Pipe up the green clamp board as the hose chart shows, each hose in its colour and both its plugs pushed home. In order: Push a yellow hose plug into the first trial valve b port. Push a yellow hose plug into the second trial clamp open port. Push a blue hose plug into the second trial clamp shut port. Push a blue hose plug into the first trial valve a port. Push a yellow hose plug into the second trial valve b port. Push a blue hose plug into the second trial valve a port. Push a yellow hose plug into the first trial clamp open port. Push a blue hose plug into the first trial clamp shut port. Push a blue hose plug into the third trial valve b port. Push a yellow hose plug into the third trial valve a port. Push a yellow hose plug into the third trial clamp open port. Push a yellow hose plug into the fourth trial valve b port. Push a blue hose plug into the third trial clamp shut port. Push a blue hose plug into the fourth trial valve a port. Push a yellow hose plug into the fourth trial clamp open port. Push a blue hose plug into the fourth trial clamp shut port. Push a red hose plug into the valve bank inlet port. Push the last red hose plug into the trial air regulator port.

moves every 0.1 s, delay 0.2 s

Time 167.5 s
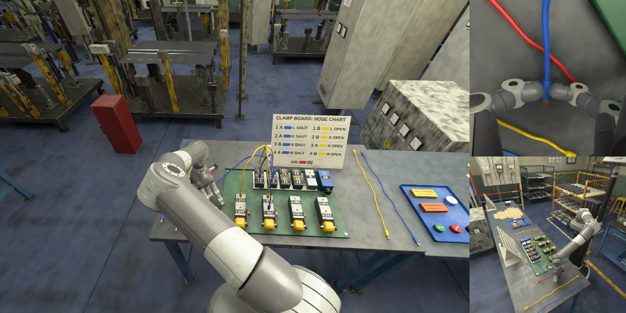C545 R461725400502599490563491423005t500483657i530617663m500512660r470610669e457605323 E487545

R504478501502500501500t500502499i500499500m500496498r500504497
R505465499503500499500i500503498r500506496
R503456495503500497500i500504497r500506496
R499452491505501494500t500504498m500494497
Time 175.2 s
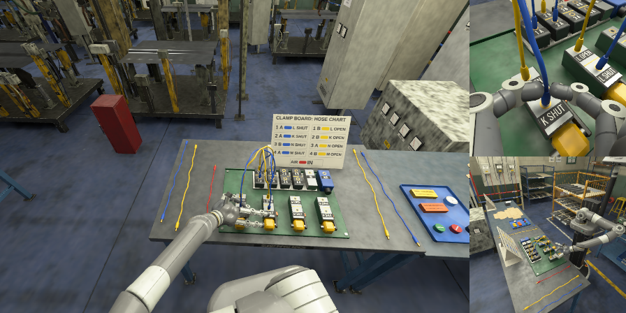C545 R509702373557547567576500435005t500483658i530625657m500512660r470625657e438633240 E487545

R500505498t500513492i500494505m500480487r500493506e500500500
R500507498t500520488i500493506m500472479r500493506e500501500
R500509500t500520487i500492506m500471478r500492506e501507502
R500511500i500492506r500492506
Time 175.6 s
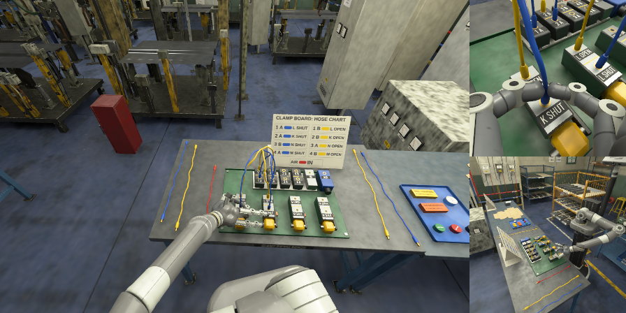C545 R509703373557547567576501435002t500484658i530620661m500509660r470619662e438634240 E487545

R500511500t500519488i500492506r500492506
R500510499i500492505r500492505
Ri500492505r500492505
R500510499i500492505r500492505
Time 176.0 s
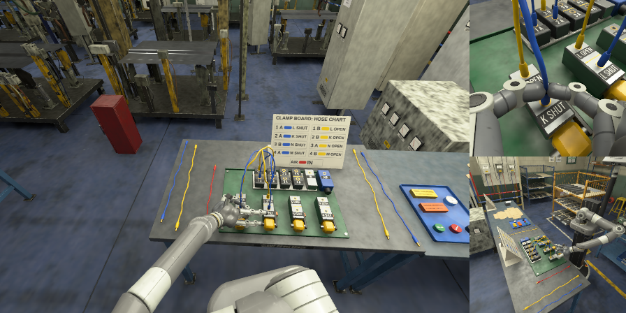C545 R509704373557546568576501435001t500485657i530610668m500509659r470610668e438636241 E487545

Ri500492505r500492505
hold
hold
R500506500t500517490i500500499m500475482r500501499
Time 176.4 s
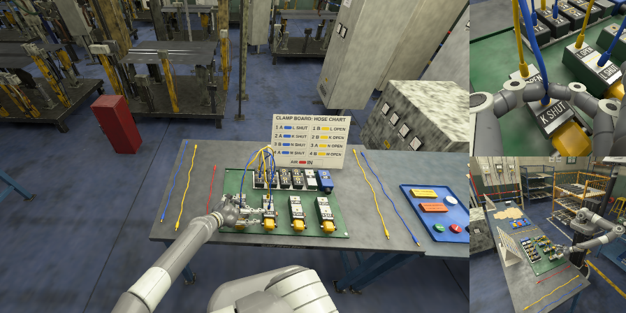C545 R509704373557546568576501435001t500485657i530601674m500509659r470601674e438635241 E487545

R500502500t500506496i500511493m500490492r500512493
R496499497499500500500t500493501i500520487m500508499r500519487
R490495492499500500500t500488503i500522484m500515501r500516489
R482487488497500502500t500487503i500514489m500515501
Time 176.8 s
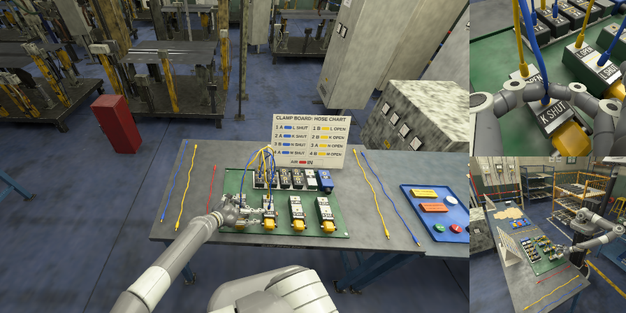C545 R509704372557547567576500435004t500484657i530610668m500511659r470612668e438634240 E487545

R475479488494500505500t500492500i500507494m500510501r500507494
R468475492491499508500t500497499m500503500r500505496
R464473497488499509500t500500499r500505496e501434510
R463472501487499510500r500505496e504434517
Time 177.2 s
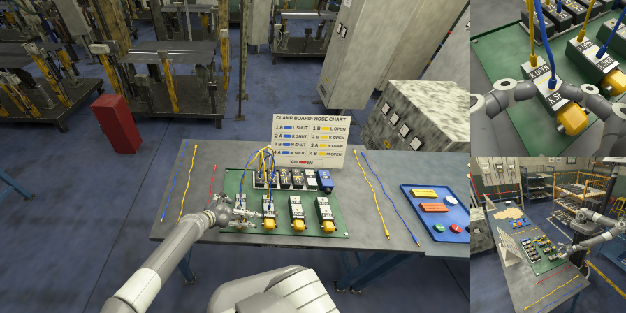C545 R498696367553557563576500436029t500473658i530624657m500525660r470617663e438618236 E487545

R463473505486498511500r500505495e508434524
R463475509486497511500r500504496
R463478511486496511500r500504496
R461481512486495510500r500503497
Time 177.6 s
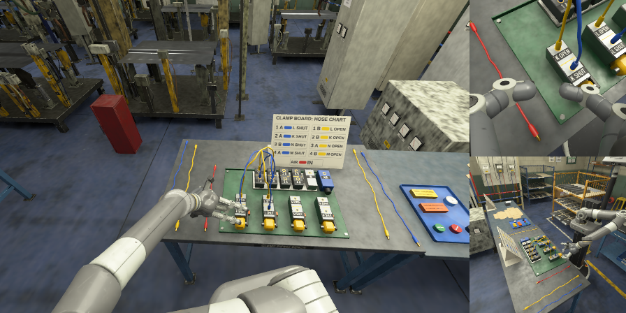C545 R481685369541576551578500438028t500473658i530625657m500525660r470621661e441590245 E487545

R458483513486493510500
R455488514487490509500
R453493515489488507500r500503497
R452501514491486505500r500503497
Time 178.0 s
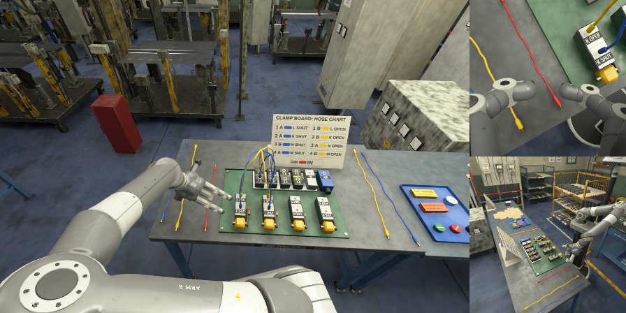C545 R462678374524590537585499447028t500473658i530625657m500525660r470619662e448572260 E487545

R452508512492484504500r500503497
R453514508494483503500r500503497
R455519504495483502500r500503497
R460524491494485501500
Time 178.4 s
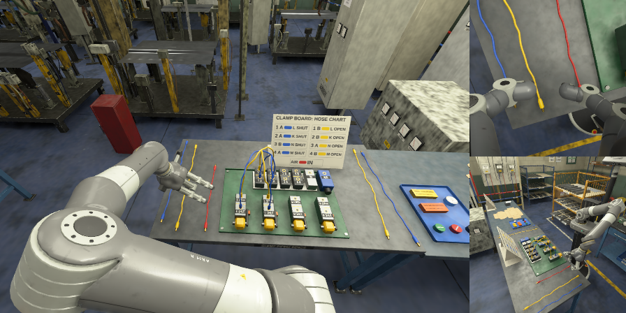C545 R441681379512595530595498468028t500473658i530625657m500525660r470617664e449571272 E487545

R466528480492488502500r500505496
R473533475489492502500r500506495
R479537478486495502500r500505496
R481539486485496502500r500505496
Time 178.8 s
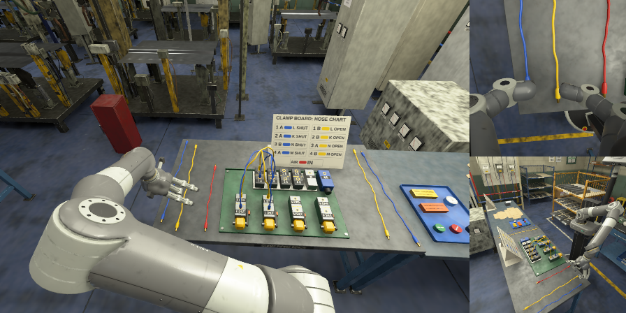C545 R426691374506597522599497485028t500473658i530625657m500525660r470617664e448574276 E487545

R482539494485495502500r500505496
R486536498488496502500r500505496
R491532500492498501500
R495526500496499501500
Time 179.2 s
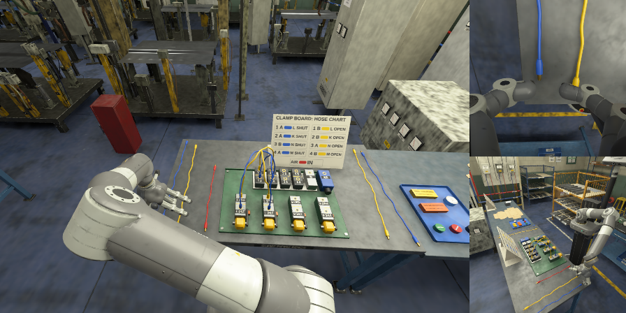C545 R417709368504600499600496493028t500473658i530625657m500525660r470623659e446586292 E487545

R498520499498499501500r500502498
R500511500
hold
hold
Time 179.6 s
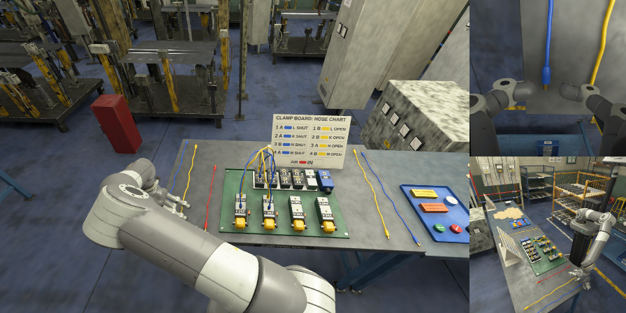C545 R416718368504600495600496495028t500473658i530625657m500525660r470623659e445592297 E487545

hold
R500510500
R500519500500501500500
R501520501
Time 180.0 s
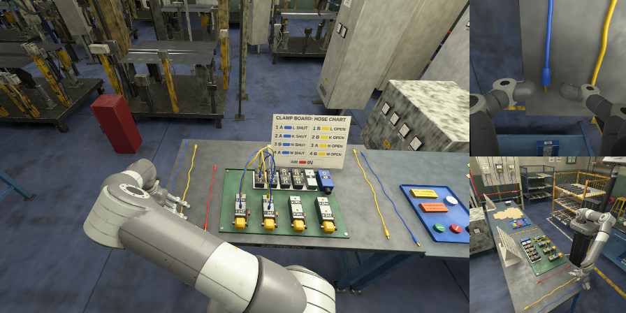C545 R416718368503600495600497495028t500473658i530625657m500525660r470623659e445592297 E487545

R500515501
R500508500
hold
hold
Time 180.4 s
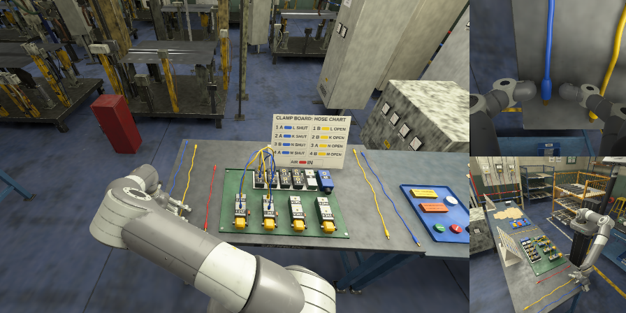C545 R416726368503600495600496494028t500473658i530625657m500525660r470623659e444598299 E487545

Rt500504500m500496500r500502498
Rt500505500m500495500
hold
Rt500503500m500495500
Rt500503500m500495500
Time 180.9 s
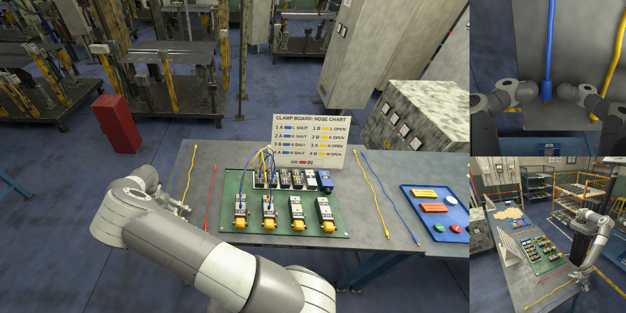C545 R416726368503600495600496494020t500477658i530625657m500520660r470622659e444598299 E487545

Rt500503500m500495500
Rt500503500m500495500
Rt500504500m500495500
Rt500504500m500495500
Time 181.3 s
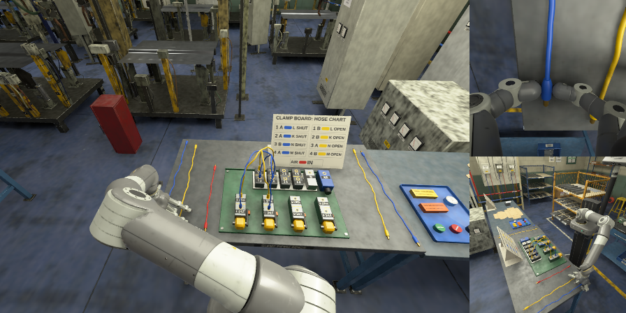C545 R416726368503600495600496494011t500480658i530625657m500515660r470622659e444598299 E487545

Rt500502498m500495497r500502498
Rt500509494i500494505m500484490r500499501
Rt500515490i500493506m500475482r500495504
Rt500517489i500493506m500473481r500492506
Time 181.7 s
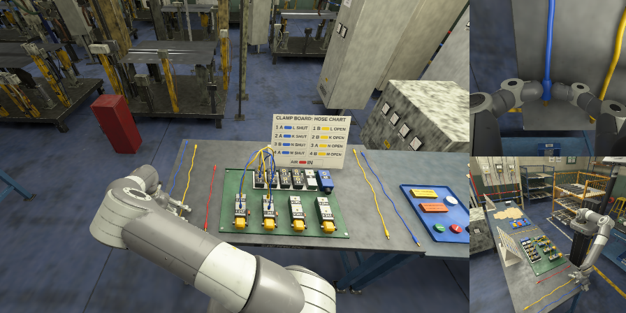C545 R416726368503600495600496494007t500482658i530623658m500512659r470621660e444598299 E487545

Rt500518489i500492506m500472481r500491507
Ri500492506r500492506
Ri500492506r500492505
Rt500518489i500492505
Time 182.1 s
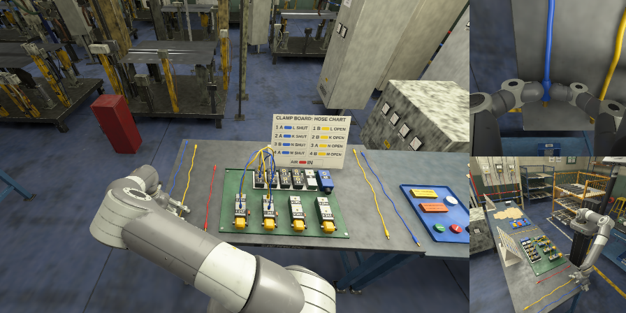C545 R416726368503600495600496494005t500483657i530615665m500511659r470613667e444598299 E487545

R500499499i500492505r500495503
R501491496i500492505r500492505
R501479492i500492505r500492505
R502465490501499501500i500492505m500472480
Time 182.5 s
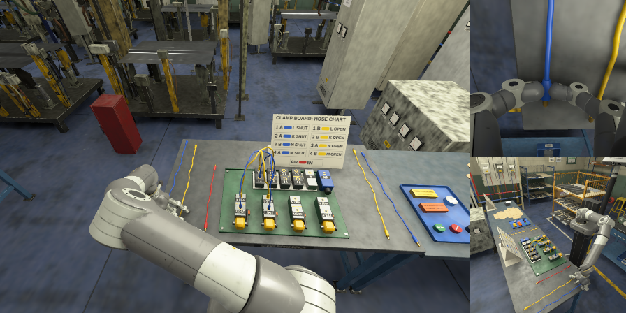C545 R416724367504600495600496494005t500483657i530608670m500511659r470606671e445596298 E487545

R504455490502498500500
R504449491502497500500
R505447494502496500500
R506446497503495499500
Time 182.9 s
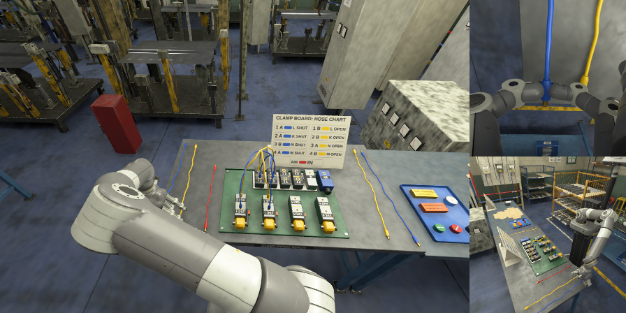C545 R417709364503600497600497496005t500483657i530601674m500511659r470601674e446586292 E487545

R506446499503495499500e513470480
R506446502504494499500
R507447504504494499500
R508447506504494499500
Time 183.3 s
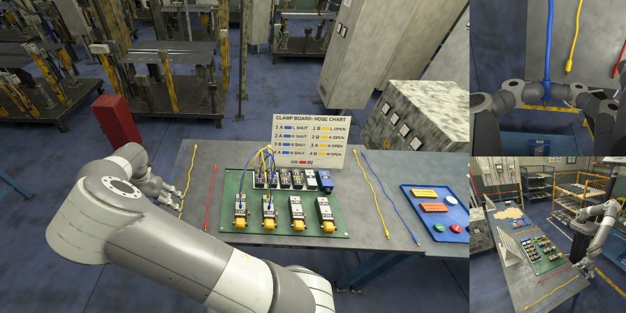C545 R420682363503600504600497505004t500483657i530600675m500511659r470600674e454566281 E487545

R509447507504493499500
R510447508504492500500
R511448509504492500500
R513449512505492500500
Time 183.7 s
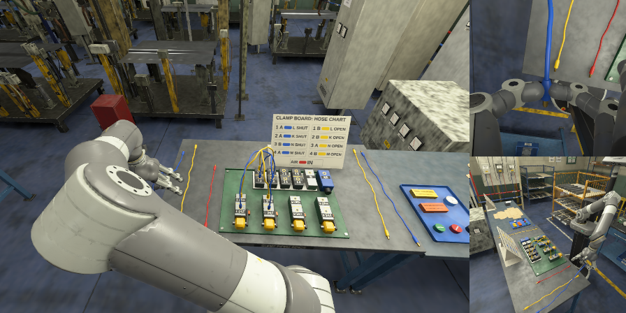C545 R423659366502599510599497515004t500483657i530600675m500511659r470600674e464554276 E487545

R514450513504492500500
R517451514504492500500
R520453516504491501500
R524455517503491501500
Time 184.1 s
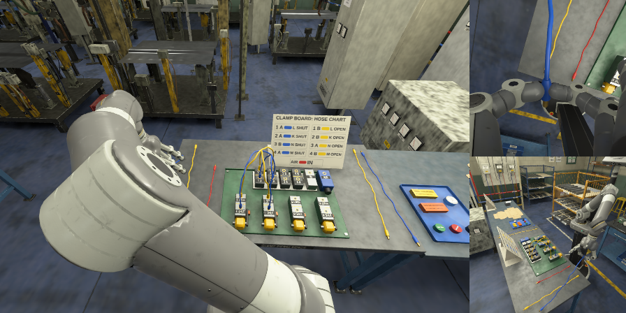C545 R430637371499598517596496527004t500483657i530600675m500511659r470600674e475544275 E487545

R528459519503490500500
R532464521502490500500
R536469523502490500500
R540475525501490500500
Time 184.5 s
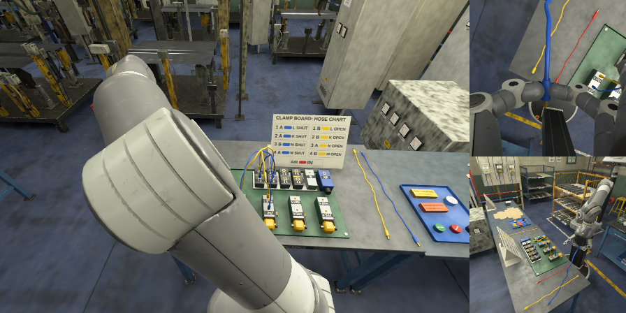C545 R442618380495598521591496541004t500483657i530600675m500511659r470600674e487537277 E487545

R543482525501490500500e516495512
R545489526501490499500
R546494527500491499500
R547499528500491499500
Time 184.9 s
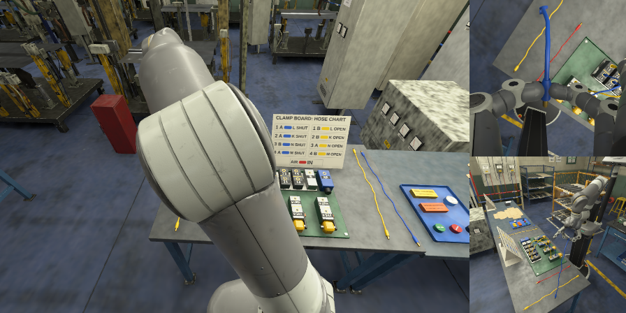C545 R460610391492597522583494555004t500483657i530600675m500511659r470600674e496534282 E487545

R546504528501491500500
R545508528501492500500
R545510528502492500500
R543512529502492501500
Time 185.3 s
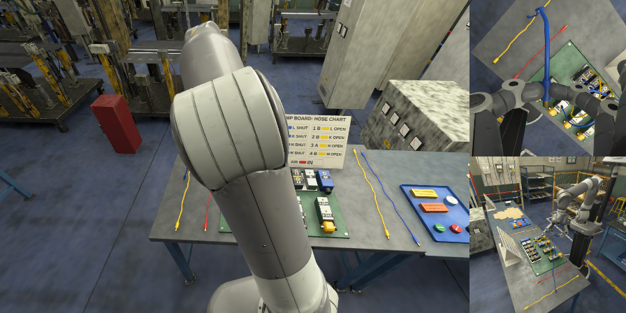C545 R481611403490597521575494566004t500483657i530600675m500511659r470600674e500535291 E487545

R543513529502492502500
R543515529503492502500
R542517529504493502500
R542519529504493503500e511512530
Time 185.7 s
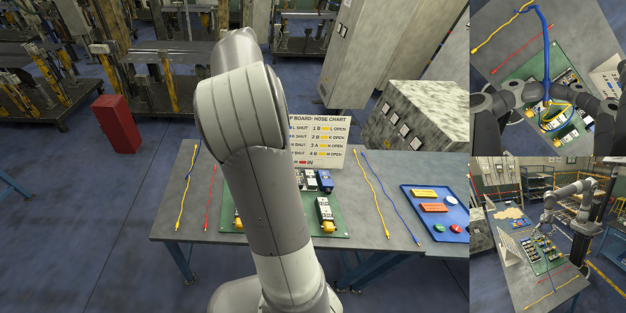C545 R498616414485597521567494574004t500483657i530600675m500511659r470600674e503537300 E487545

R542521528504493504500
R541522527504493504500
R542524525504494504500
R542526522505495505500
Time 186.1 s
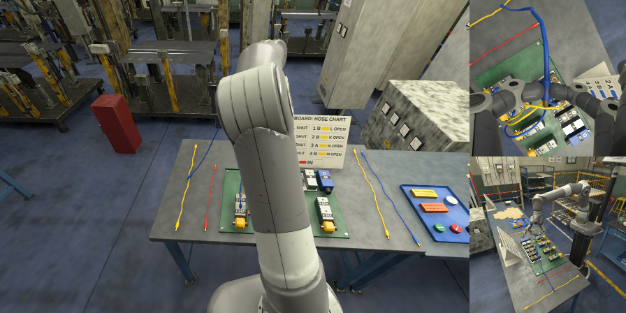C545 R518627428477594524557493582004t500483657i530600675m500511659r470600674e510544317 E487545

R542528519505495506500
R542530514505496506500
R542533509505498506500
R541534502505499507500e527514517
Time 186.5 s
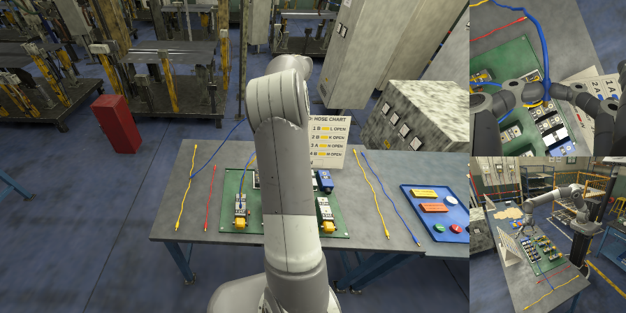C545 R537639436468591527551492586004t500483657i530600675m500511659r470600674e522551329 E487545

R540535496505500507500
R538538491505502507500
R536539487505504508500
R533540483506505509500
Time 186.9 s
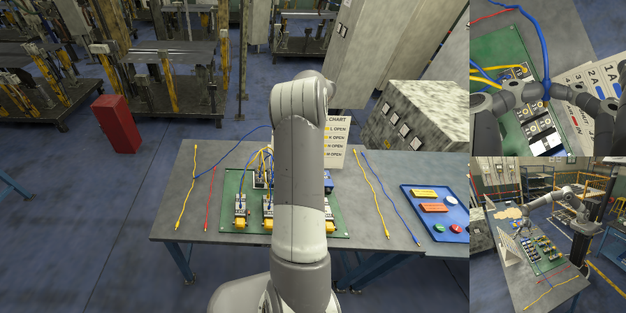C545 R552652436460586532550491586004t500483657i530600675m500511659r470600674e532556334 E487545

R530541481507506510500
R524541482508508512500
R517540486510509513500e532517506
R508538492511509513500
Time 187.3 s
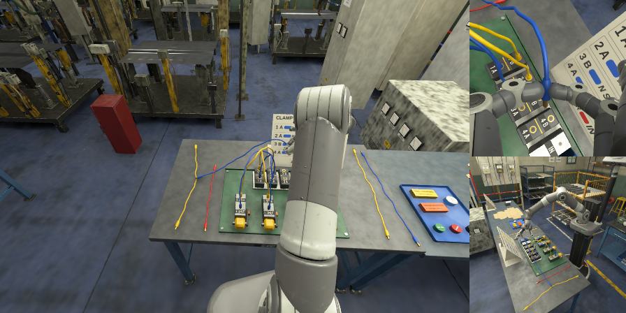C545 R567672428450574545560491580004t500483657i530600675m500511659r470600674e549562337 E487545

R501534498511509513500
R497531503511508512500
R494529506511507511500
R491529508509507509500
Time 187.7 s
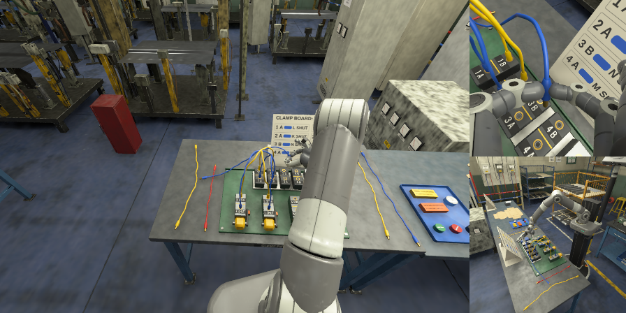C545 R569687428445555563571491570004t500484657i530600675m500511659r470600674e562573341 E487545

R490528509507505507500
R491524507505503504500
R494518505503502502500
R496509503
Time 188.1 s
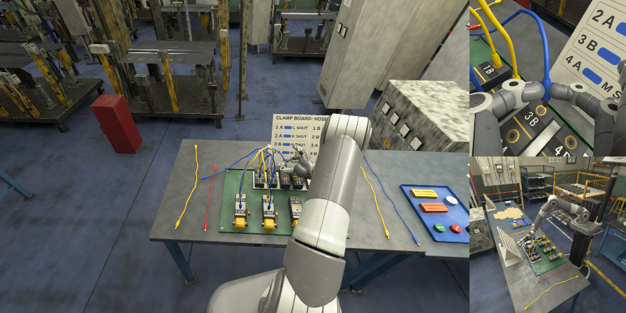C545 R566698431445542572576491564004t500484657i530600675m500511659r470600674e568583344 E487545

hold
Rt500517490i500499500m500472478
hold
R499501499t500516491i500499500m500473480
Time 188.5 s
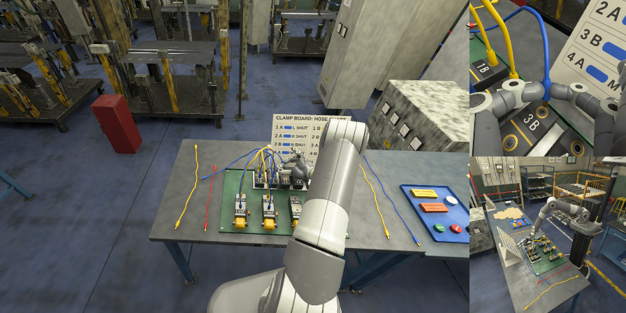C545 R565701432445540573577491563004t500484657i530599675m500511659r470600674e569588345 E487545

R500504496t500514492i500497501m500475482
R501508494t500513493m500477484
R501508496t500512494i500497501m500478485
R500507500i500498501m500479486
R499506502
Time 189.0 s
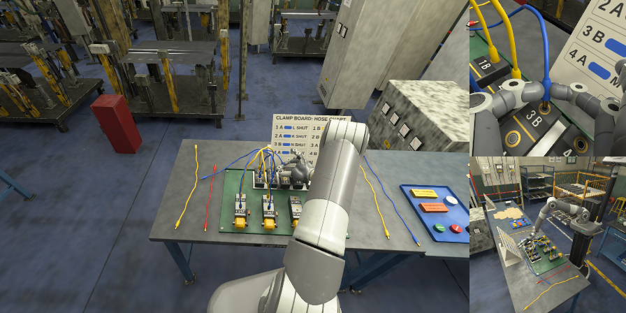C545 R565704430445540573577491563004t500483657i530596676m500511659r470600674e570589346 E487545

R499504502t500511494m500480486
R499503501m500480487
hold
Rt500511495
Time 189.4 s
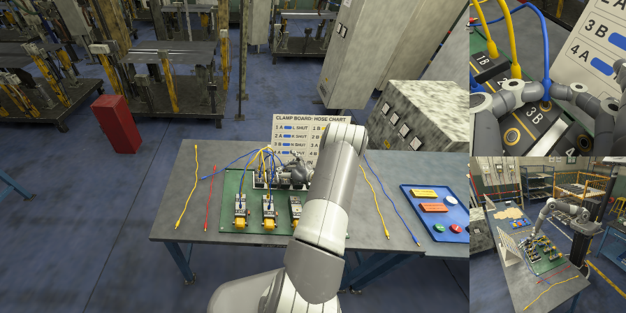C545 R565705431445540573577491563005t500483657i530595676m500511659r470600674e571591346 E487545

Rm500481487
hold
hold
hold
